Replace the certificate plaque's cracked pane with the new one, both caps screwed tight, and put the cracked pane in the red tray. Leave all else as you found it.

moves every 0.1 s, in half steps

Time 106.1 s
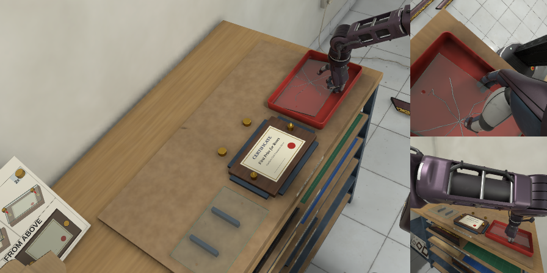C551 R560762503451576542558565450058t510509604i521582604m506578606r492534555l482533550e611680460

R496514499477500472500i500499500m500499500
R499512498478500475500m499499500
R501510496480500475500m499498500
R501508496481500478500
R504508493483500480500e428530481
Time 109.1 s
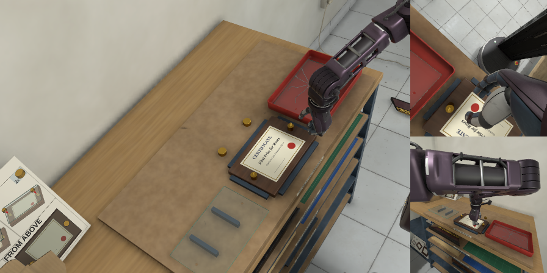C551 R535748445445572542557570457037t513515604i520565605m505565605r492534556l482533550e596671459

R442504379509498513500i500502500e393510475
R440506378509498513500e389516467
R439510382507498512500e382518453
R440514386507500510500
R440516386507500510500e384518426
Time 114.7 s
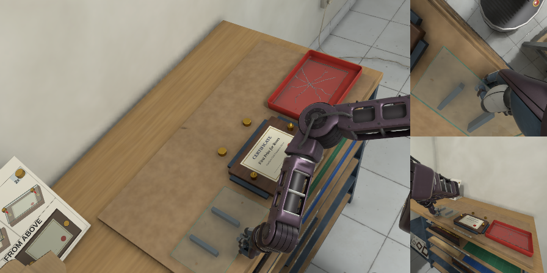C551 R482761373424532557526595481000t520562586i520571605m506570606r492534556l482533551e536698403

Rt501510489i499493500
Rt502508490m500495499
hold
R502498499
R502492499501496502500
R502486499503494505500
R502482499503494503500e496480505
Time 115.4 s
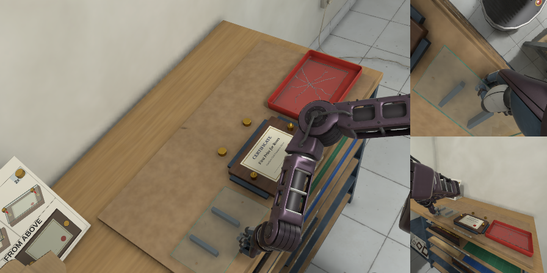C551 R482759373422530555525595483000t520562585i520571605m506571606r492534556l482533551e536698404

R502478499501496502500e493474502
R501470498501498502500e493468504
R501466498e491466502
R500462500e491460502
R500462500e493462502
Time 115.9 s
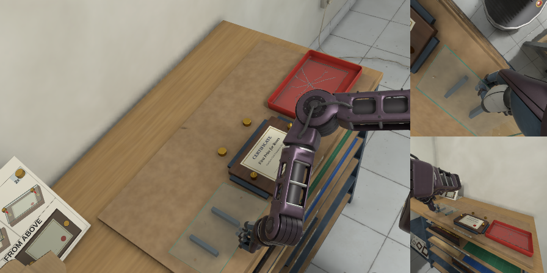C551 R482751373421529554524596484000t520562585i520572605m506572606r492534556l482533551e534689405

R501474498e496474501
R502490499
hold
hold
hold
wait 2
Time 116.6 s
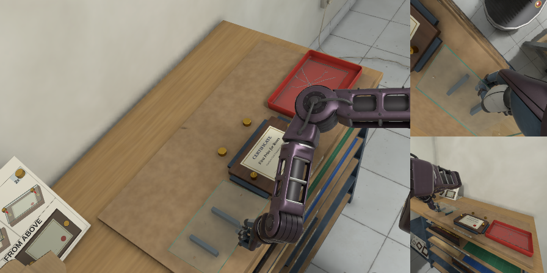C551 R482749373421529554524596484000t520562585i520572605m506572606r492534556l482533551e534686405

hold
hold
R507496519500500500500
R515492540499500498500
R525488564e525490566
R531486578497500495500e535492579
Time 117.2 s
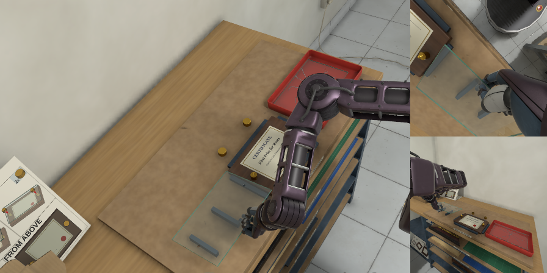C551 R485747382421531554526595483000t520562585i520572605m506572606r492534556l482533551e536685412

R543488588e538470582
R555492591e540446576
R564494594e547446574
R570496596e558464578
R572500594e571478579
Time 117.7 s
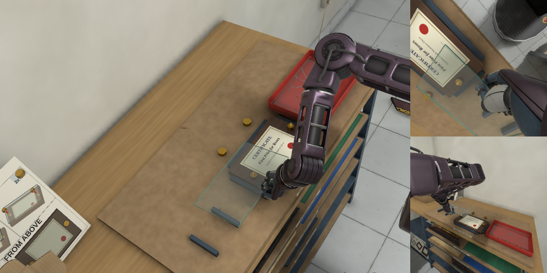C551 R498746404422533553527595482000t520562585i520572605m506572606r492534556l482533551e548675433

R570500594
R572498594
R571500592e597486568
R566506582e589486553
R554512570e587506544
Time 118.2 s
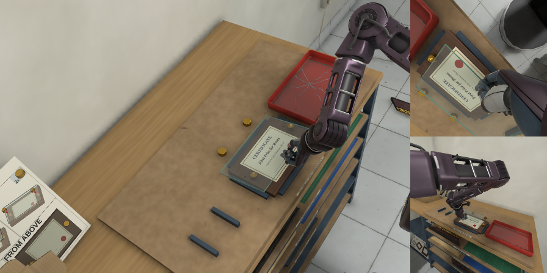C551 R518747430422533553527594482000t520562585i520572605m506572606r492534556l482533551e571671451

R540516549e573526534
R526518533e556532521
R513510514e532520512
R503502503e512508503
Re502500501
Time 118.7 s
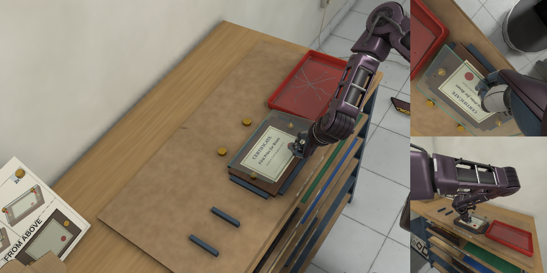C551 R522750436422533553527594482000t520563585i520572605m506572606r492534556l482533551e583676456

hold
hold
hold
R499506496e504512501
R499514496502500501500e506522502
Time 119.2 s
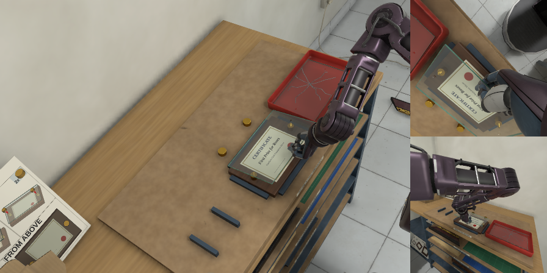C551 R522751436422533553528594482000t520563585i520572605m506572606r492534556l482533551e583677456

R499516496e504528499
R499514496e506526500
R501512498
R501512498
R501514498
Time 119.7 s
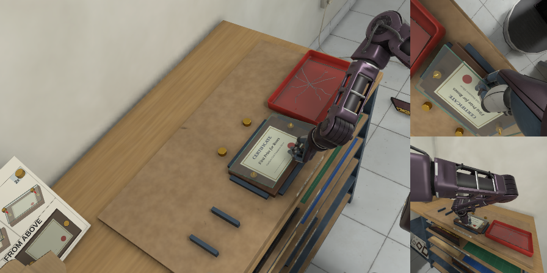C551 R522755436422532554527595483000t520563585i520572605m506572606r492534556l482533551e584682456

R501516496
hold
R499502498
R499500498
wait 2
Rt496483514i500499500m500500501
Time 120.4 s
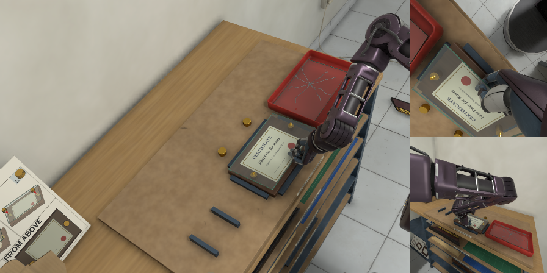C551 R522757436422532554527595483000t520563585i520572605m506571606r492534556l482533551e583684456

Rt494468518i500499500m500500501
Rt494465517i500501500m500500499
Rt495467509i500501500m500500499
Rt497476503
Rt498487501
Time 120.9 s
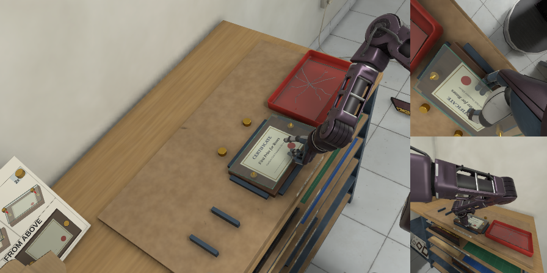C551 R522757436422532554527595483039t513520604i520572605m506571605r492534556l482533551e583684456

Rt499496500
hold
hold
R503506497497498497500
R506510495493494494500e513504504
R508512494491494489500e515504505
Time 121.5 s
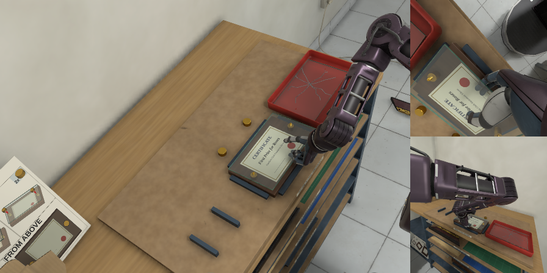C551 R523758436422536551530593481040t512519603i520572605m506570605r492534556l482533551e584685456

R513510491491496487500e515504505
R519508485491498487500
R527506481491500487500
R531498478490500485500
R528486481487500480500
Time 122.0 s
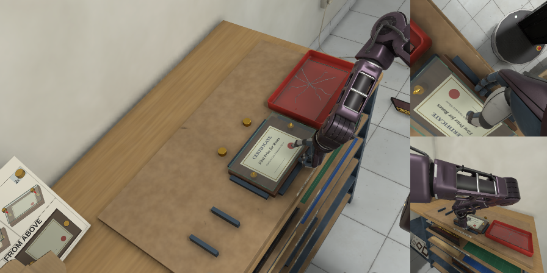C551 R529760432427550546542587473040t512519603i520572605m506570605r492534556l482533551e587684457

R513464491481500465500t500499500
R496446501475498451500t499497501
R478440504474482438500t499496501
R468442503475462430500e427432470
R458450502480438425500t499498500e394444448
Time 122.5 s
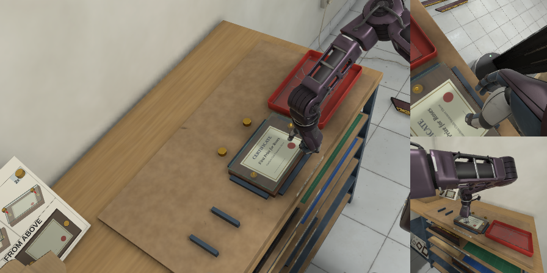C551 R527748432455587523582550471044t511515604i520572605m506571605r492534556l482533551e578668454

R452460499485422425500e371448422
R447470497491410431500t500499500e358452394
R446478501495404440500e362450366
R446488507502396459500e398464380
R448498514504392478500e444488427
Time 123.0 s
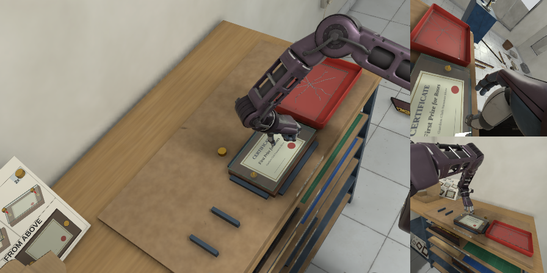C551 R516744432495600500592504539045t511514604i520572605m506571605r492534556l482533551e547657428

R453508518503386490500e481500473
R456514521503384497500e499498498
R457516519502382501500e519506528
R456516514499384502500e536520554
R456516514499384504500e552534572
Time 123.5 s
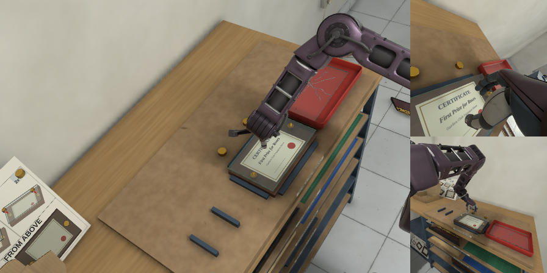C551 R505747437502600499516500599045t511514604i520572605m506571605r492534556l482533551e548658430

R458514515499388504500e562540574
R459512513501396504500e566550572
R463512512501412504500e562554560
R472508511501434504500e546540541
R479504506499456504500e532530526
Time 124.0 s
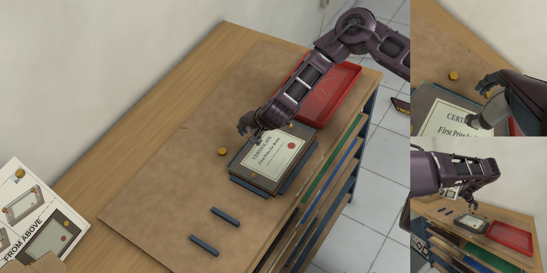C551 R495751441501600500435500576045t511514604i520572605m506571605r492534556l482533551e562669445

R487500500499478504500
R496500499499492502500
hold
hold
B501500500
B509504500
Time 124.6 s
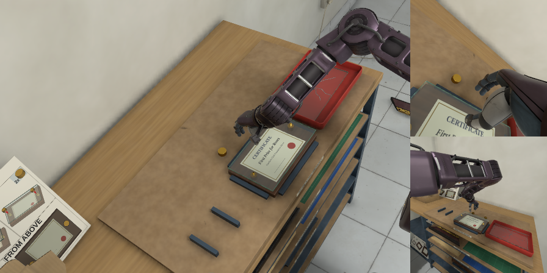C551 R494751441500600500431500572045t511514604i520572605m506571605r492534556l482533551e564671447

B523509501
B536515501
B541517501
B538516501
B528511501
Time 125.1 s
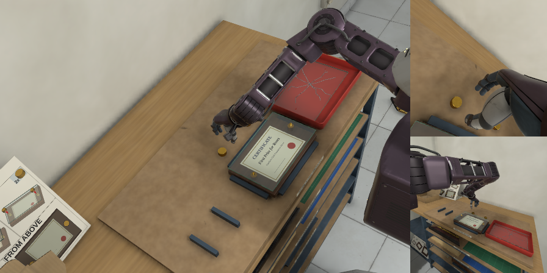C551 R475752445501600499431501572045t511514604i520572605m506571605r492534556l482533551e546671451

hold
hold
hold
hold
hold
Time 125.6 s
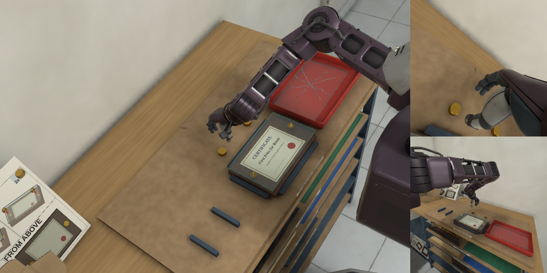C551 R474750446500600500431500572045t511514604i520572605m506571605r492534556l482533551e543671452

hold
hold
hold
hold
hold
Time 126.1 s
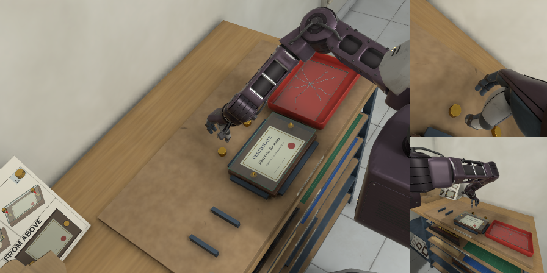C551 R473751446500600500431500572045t511514604i520572605m506571605r492534556l482533551e543671452

R499504498
R499522498
R497542497
R496556499
R496560499502500501500
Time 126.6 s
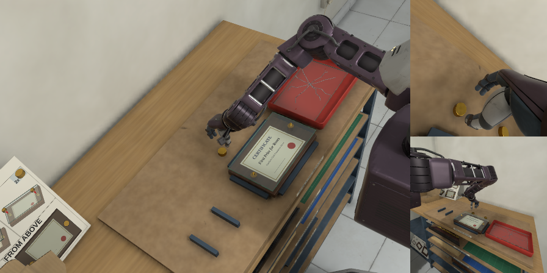C551 R472757446500600499431501572045t511514604i520572605m506571605r492534556l482533551e541676451

R499552498
R499542496
R501534498
R501530498
R501518498
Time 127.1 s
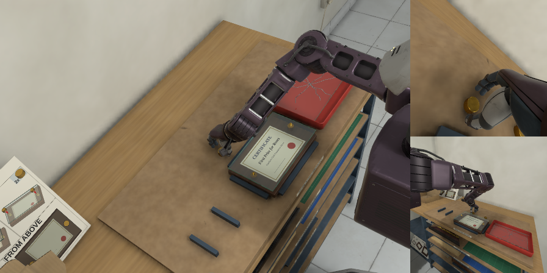C551 R472770446500600500431500572045t511514604i520572605m506571605r492534556l482533551e539685449

R499506496
hold
hold
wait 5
Rt501509500i500488500m500488500
hold
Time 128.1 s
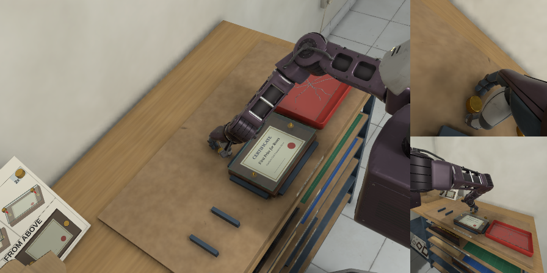C551 R472771446500600500431500572045t511514604i520572605m506571605r492534556l482533551e539685448

Rt501504500i500488500m500488500
Rt501503500
Rt501503500i500495500m500496500
R499498496t502514496i499493498m499493497r500500498l500500499
Rt503529489i498486495m499486494l500500498
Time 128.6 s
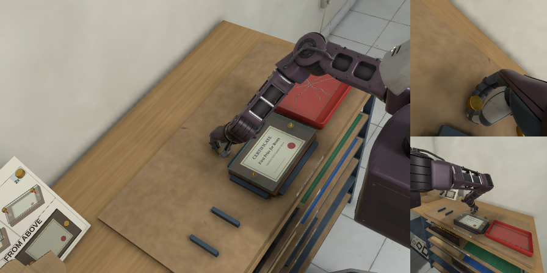C551 R472771446500600500431500572022t512522604i520557605m506556605r492534556l482533550e539685448

Rt505537482i498481493m499482492r500500497
R501498498t504533484m499484493l501500498
Rm499483493r500500498l501500498
Rt503527488i497485495m499485494r500500498
Rt502521492i497489497m501489496r500500498l500500498
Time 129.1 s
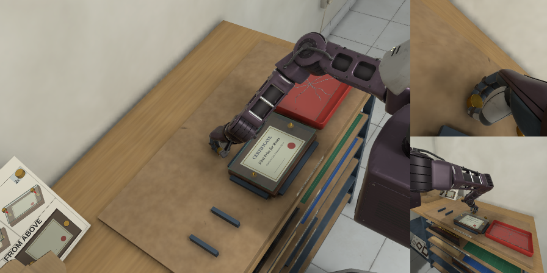C551 R472771446500600500431500572017t513525604i521556605m504555605r492534552l483533547e539685448

Rt501514495i497492498m501492497r500500498l500500498
Rt500510497i498494499m501495498r500500498
R501486496t499506499i499495499m501496499r500500498l500500498
R501464496t499504499i499497499m501497499r500500498
R502438494500498500500t499503499i499498499m501498499r500501499l500501499
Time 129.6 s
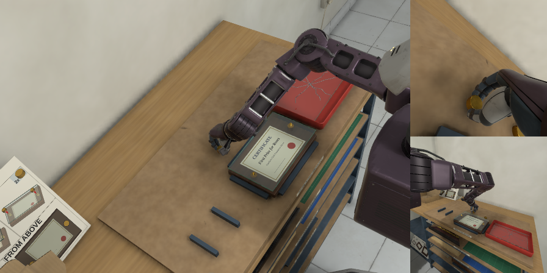C551 R472768446500600500431500572020t512523604i520556605m505555605r492533549l482533545e539683449

R505418491500494500500
R517422478500478500500t500506499i499497500r500502500
R533448458500456500500t501512497i499495499m500495498
R545478445501438498500t502520494i499490498m499491497e550484529
R550494437501430498500t503522492i499489496m499489495r499501499e556506531
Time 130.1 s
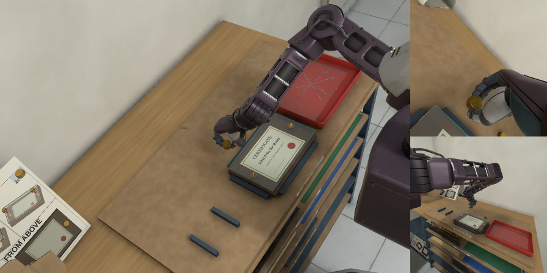C551 R479753438500600501411500545019t512524604i520556605m505555605r492535549l482534544e548672455

R550502436498428499500t502520493m499489496l500501499e561522533
R551502434498426499500t502517495i498490497m500491497r500501498e555522525
R551506434500428500500t501515496i498492498e550520521
R548502437500432500500t501514496m500493497l500500499e536514513
R541504447498442499500t501512497i499494499m500494498e526504510
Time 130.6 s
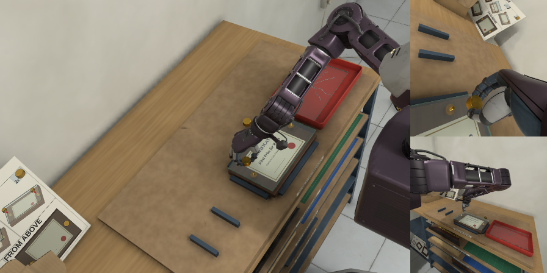C551 R492754422500600501401500485019t512523604i520555605m505555605r492536547l482535543e560677461

R530502461498458499500t501509498i499496499m500496499e512496503
R520504475500474500500t501507498m500497499e508500502
R508502488500488500500t501505499i500497499m500498499r500499501l501500501
Rt500504499i500498499r500499502l501499502
Rt500505499i500497499
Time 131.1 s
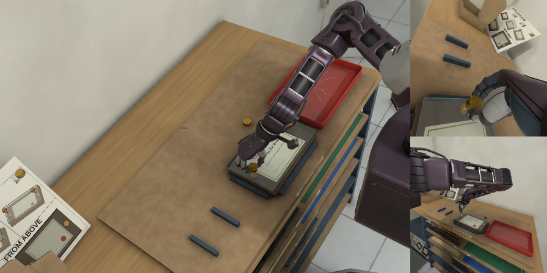C551 R495754418500600500405500469021t512522604i520556605m505555605r492535548l482534544e562677462

R501498498t500508498i499496499m500496499
R501500498t501512497i499494499m500494498
R502512499t501515496i499493498m500493498r499501499l500501499
R502522499
R502522499t501513497m500494498r500501498
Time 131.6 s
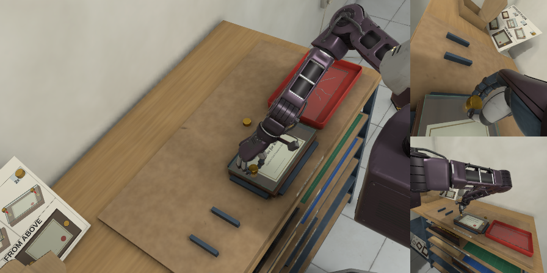C551 R495757418500600500405500469019t512523604i520555605m505555605r491536548l482535544e562679462

R501518498t501511497i499494499m500495498l500500499
R499514498t501510498i499495499r500500499
R499512498t501508498i499496499m500496499
R501506498t500506499m500497499
Rt500505499i499497499r500499501l500500501
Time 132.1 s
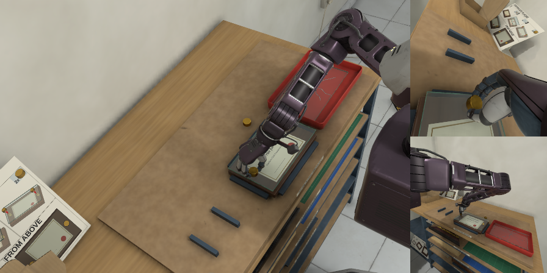C551 R495760418500600500405500469020t512523605i520556605m505555605r491536547l482535543e562681461

Rt500504499m500498499r500499502l500499502
Rt500503499i499498499r500499503
Rl501499502
R501500496500520500500t501507498i499495499m500496499
R501500496501556498500t501512497i499493499m500493498l501500500
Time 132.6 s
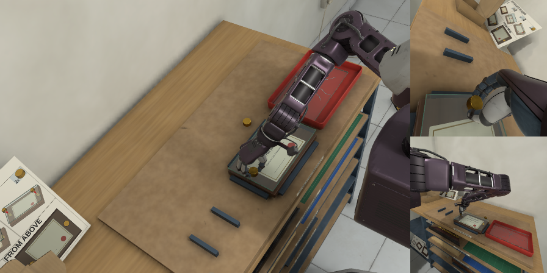C551 R495760418500600500402500478021t511523604i520556605m505556605r492535550l482534546e563683461

R501500498500590500500t502519494i499490497m500490496r500500499l500501499
R501500498500610500500t503521493i499489497m500489496r500501498e481572478
R501500498500608500500t503518494i499490497m500490496l500501498e454548472
R499500496500592500500t503515496i498491498m500491497r500501498e427502470
R500500494500578500500t502513496i498492498m500492497e388428463
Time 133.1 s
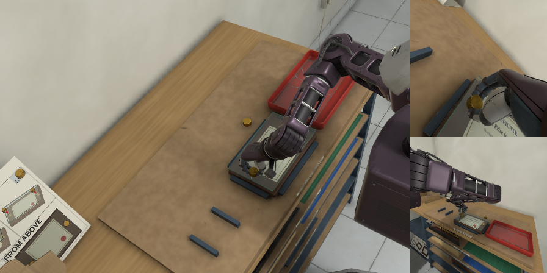C551 R495760418500600499419501559019t511524604i520556605m506556605r492536548l482535543e556695456

R502502494501578498500t502511497i498494498m500494498e357376439
R502500501503594497500t503508498i499495499m500494498r500500499e357378412
R501498502503612497500t503507499i499495499m499495499
R502498501502620499500t503510498i499494499m499493498e410442403
R502500501502622499500t502511497e433466416
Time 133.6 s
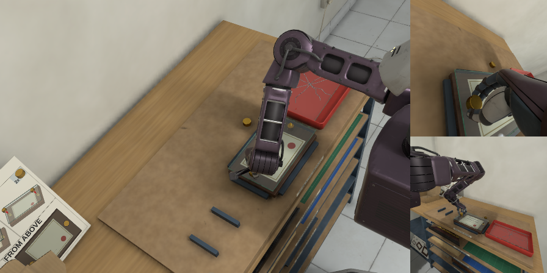C551 R495760418499600499495501600020t513523605i520556605m505554605r492536547l482535543e526672437

R502500501502620499500t501510498i499495499m500496499e453488434
R500500500501618498500t500508498i499497499m500498499e470500454
R502500501500620500500t500507499m500499500e477504464
R502500501500618500500t500505499i500499500r500500501l500500501e486508477
R502500499500618500500t501506499r500499502l500499502e493514490
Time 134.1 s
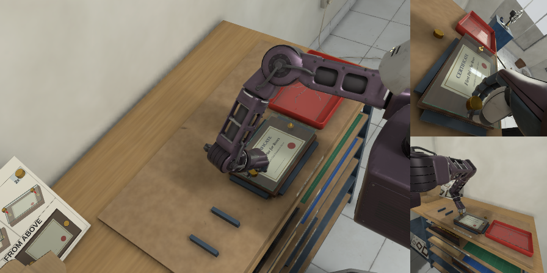C551 R495760418500600500584500554021t511521605i520555605m505555605r492536548l482535543e518670425

R502500499500618500500r500499503e501514502
R502500501500618500500t502505499m500499499l501499502e511518520
R499500502498618499500t502504499r500500502
R502500501498618499500i500499499r500500502l501500502
R502500501500616500500r500499502e556524573
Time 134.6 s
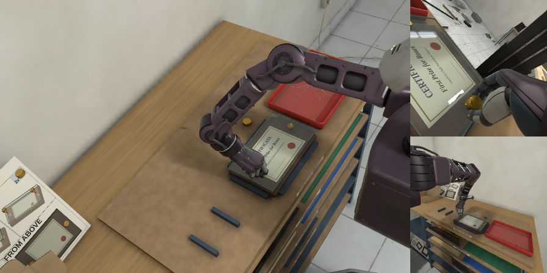C551 R495760418500600500593500463021t511522604i520556605m505555605r492535551l482534546e522675431

R502498501500618500500t503507498i499497499m500497499l500500501e571528585
R504498501499620502500t504512498i499495499m500495499r500500499
R504498501499618502500t504519495i499491498m500492497l500500498e584504577
R502498501500618500500t505525492i499488497m500489496r500500498
R504498499499618502500t505521493i498489497r500500498
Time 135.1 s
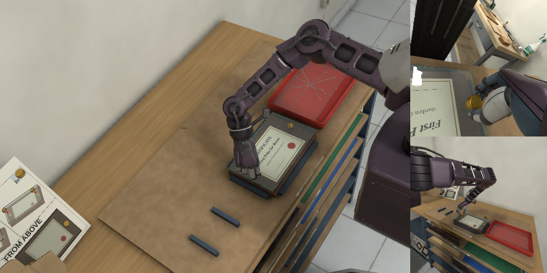C551 R495760418501600501505501400018t510524604i521555605m505555605r492534550l482534545e540678450

R504498499499618502500t505515495i498492497m500492497r500500498l500501498e573476549
R505498497499618502500t506511497i498494498m500494498r500500498
R503498497498604501500t505507499i499496499m500496499r500501498
R503498497499562502500t504506499m500497499
R503498497t503506499i500496499
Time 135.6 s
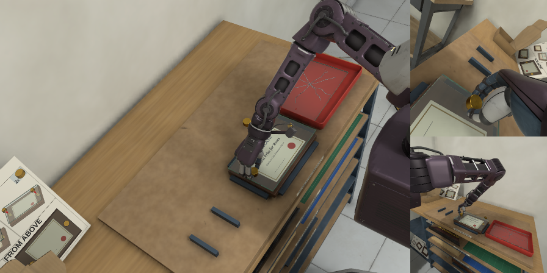C551 R495760418500600500431500427021t512523605i520556605m506555605r492535548l482535544e549668456

Rt503505499i500497499m500497499r500500501
Rt503504499m500498499l500500501
Rt502503499i499498499
R504498495500494500500t501501500i500499500m500499500
R503498497500488500500t500499500i500500501m500499500r500500499l500500499
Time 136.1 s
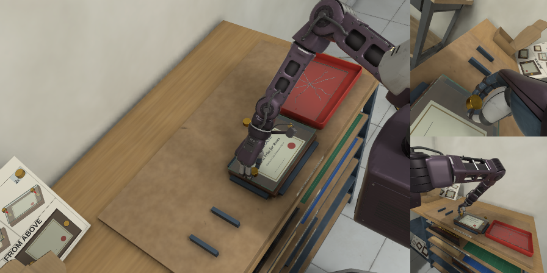C551 R495760418500600500432500427022t512522604i520557605m506556605r492535549l482535544e549668456

R503498497500456500500t500498500i500502500m500502500l500500499
R501500496502418501500t500496500i500504500m500504500
R501500498502392501500t500494500i500505500m500507500r500500502l501499502
R501500498500386500500i500504500m500506499l501498503
R499498498500384500500t500497500m500503500r500499505l500499505
